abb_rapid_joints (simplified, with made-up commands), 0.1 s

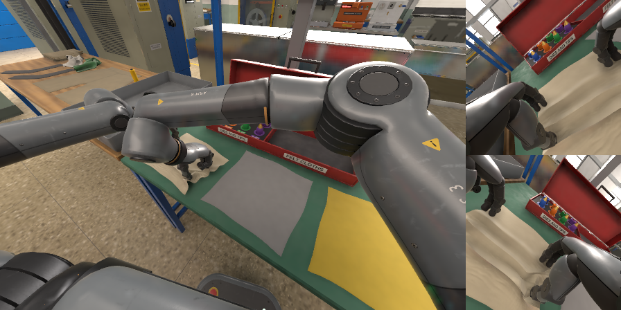R joints 114 4 -85 77 -100 95 -63, 408 210 25, -1 0 -100, 92 -40 0, 50, tips 17 14 124, 27 80 125, 6 80 125, -13 40 66. L joints -33 98 30 124 92 -46 7, 494 372 26, 0 0 -100, -92 39 1, 54, tips 17 -12 124, 27 -82 125, 6 -82 125, -13 -41 66. Torso joints 460. Base. Head 14 46. Camera 128 20 417, 68 17 -72, 25 -97 0
T_ROB_R: MoveAbsJ [114.2,4.3,-84.7,76.5,-100.4,94.6,-63.0], v10, fine, tool0;
T_ROB_R: g_MoveTo 49.7;
T_ROB_R: Set_thumb [16.8,13.6,123.7];
T_ROB_R: Set_index [26.5,79.6,124.5];
T_ROB_R: Set_middle [5.6,80.1,124.6];
T_ROB_R: Set_ring [-13.1,40.4,66.2];
T_ROB_L: MoveAbsJ [-33.5,98.1,30.3,124.0,92.3,-46.5,7.4], v10, fine, tool0;
T_ROB_L: g_MoveTo 54.0;
T_ROB_L: Set_thumb [16.8,-11.7,123.7];
T_ROB_L: Set_index [26.8,-82.0,124.6];
T_ROB_L: Set_middle [5.6,-82.4,124.8];
T_ROB_L: Set_ring [-13.2,-40.7,66.3];
Set_torso [460.4];
Set_base [0.0,0.0,0.0];
Set_head [14.3,45.7];

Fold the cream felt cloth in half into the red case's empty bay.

T_ROB_R: MoveAbsJ [113.9,4.1,-85.0,76.5,-100.6,94.3,-62.7], v30, fine, tool0;
T_ROB_R: g_MoveTo 49.8;
T_ROB_R: Set_thumb [16.9,13.3,123.7];
T_ROB_R: Set_index [26.3,79.9,124.5];
T_ROB_R: Set_middle [5.6,80.3,124.6];
T_ROB_R: Set_ring [-13.1,40.4,66.1];
T_ROB_L: MoveAbsJ [-33.6,98.4,29.5,124.0,92.0,-45.6,7.5], v40, fine, tool0;
T_ROB_L: Set_thumb [16.9,-11.4,123.7];
T_ROB_L: Set_index [26.9,-82.5,124.5];
T_ROB_L: Set_middle [5.6,-82.7,124.8];
T_ROB_L: Set_ring [-13.2,-40.7,66.4];
